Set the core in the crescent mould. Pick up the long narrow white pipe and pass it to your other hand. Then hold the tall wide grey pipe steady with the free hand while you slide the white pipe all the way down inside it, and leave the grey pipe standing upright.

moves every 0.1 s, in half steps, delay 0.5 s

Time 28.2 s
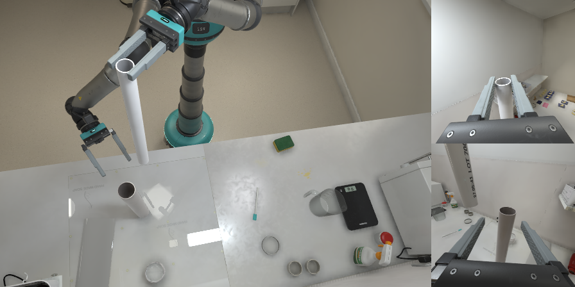C567 R447732316560526424421499438080e459681390 L472610329448493415415501552033e543655417

hold
hold
hold
R512504491500500500495
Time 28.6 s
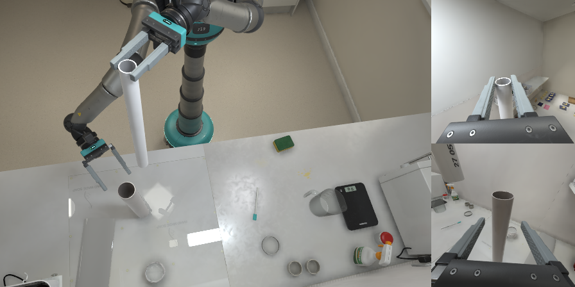C567 R447743310561530427423500436080e456689390 L473610329448491415415500553033e544656416

R526506480502500500500 L498500502
R540506467 L497500505
R546506457 L499500504
R542504458 L499500504
R533502464 L499500504
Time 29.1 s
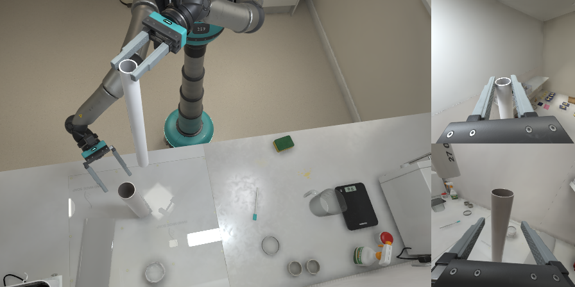C567 R447743309561531427423499436080e456690390 L473610329448491415415500552033e544656416

R523500474 L499498504
R515500484e506512501
R507498492e508510500 L498498502
R502500498
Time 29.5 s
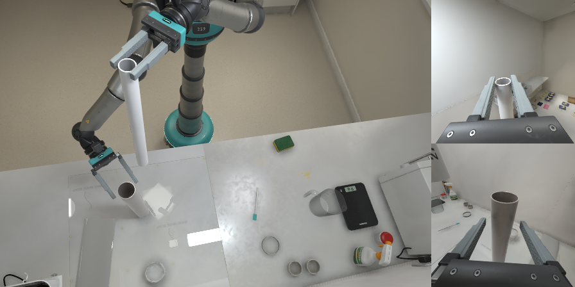C567 R456745302561531427423500436075e459693389 L472611330448491415415500553033e545656416

hold
R500500500500500500460
R500500502500500500460 L500500500
R500500502500500500460
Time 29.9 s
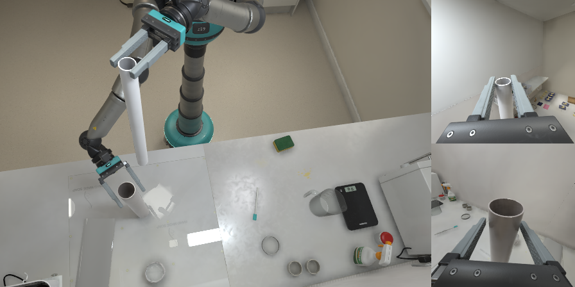C567 R461745296561531427423500436075e460696389 L472610330448491415415500552033e545656416

R500500500500500500460
R500500500500500500460
R500500500500500500490
R500500500500500500490
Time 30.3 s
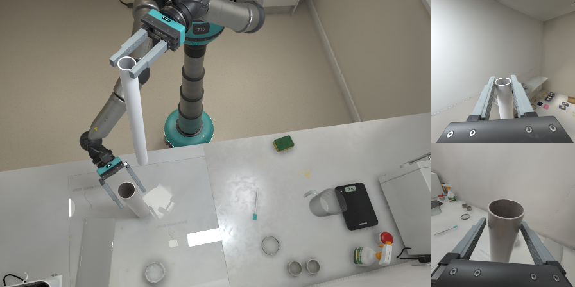C567 R461745296561531427423500436069e460696389 L472610330448491415415500553033e545656416

R500500500500500500490
hold
hold
hold
hold
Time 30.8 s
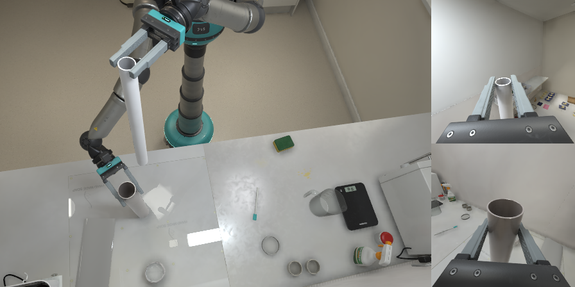C567 R461745296561531427423500436056e460696389 L472611330448491415415500553033e545656416

hold
R500492500
R500484500
R502478500
R502482502
R506486511
R511490524
R518494535
R524498544
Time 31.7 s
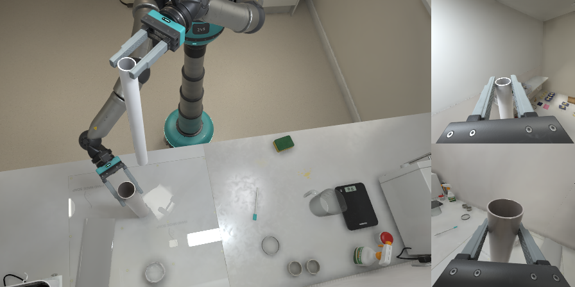C567 R461743296561532427423500436056e461694389 L472611330448491415415500552033e545656416

R528498551
R526498554
R526498552
R525500548
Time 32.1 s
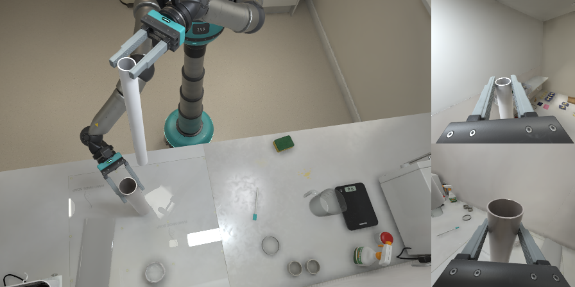C567 R463741301560531427423500436056e466689389 L472611330448491415415500552033e545656416

R521502538
R514506528
R507512515
R501514506
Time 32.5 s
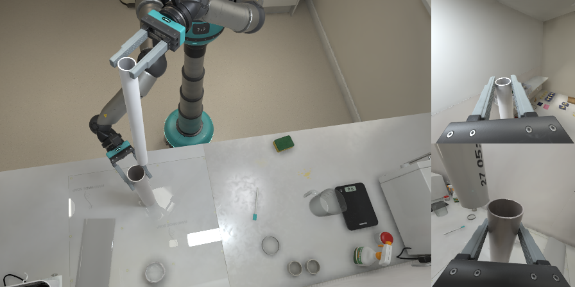C567 R469740312560531427423500437056e476683390 L472611330448491415415500552033e545656416

R500510502
R500504500500500502500
hold
hold
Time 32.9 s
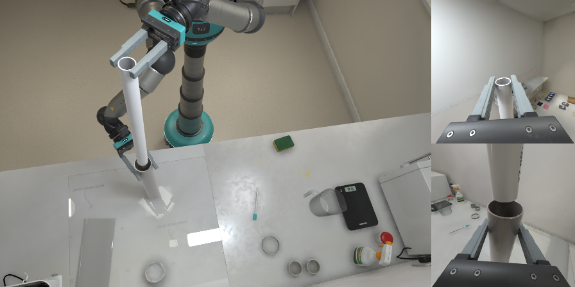C567 R472742318561531427423500436056e480682391 L472611330448491415415500553033e545656416

R500502500 L500504502
R500506500 L500512502
R500508500 L500520500
R500504500 L500528500
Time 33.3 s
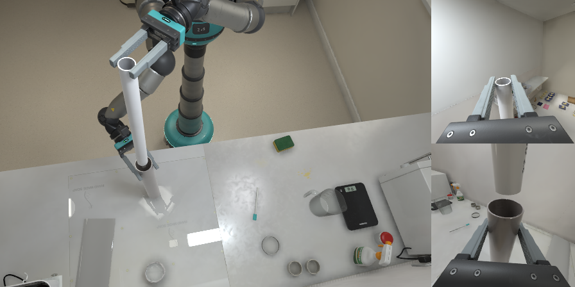C567 R472743318561532427423500436056e480683391 L472611330448491415415500553033e545656416

L497536497
R500502502 L494542491502502498500
L488550482505502497500
L484560475507504496500
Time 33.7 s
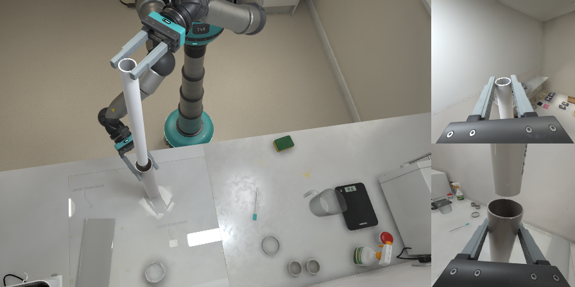C567 R472745318561532427423500436056e480684391 L472613330448491415415500552033e547657415

L481572471505506497500
L484582473505506495500
R500502500 L486592481505508495500
L489600486505510497500
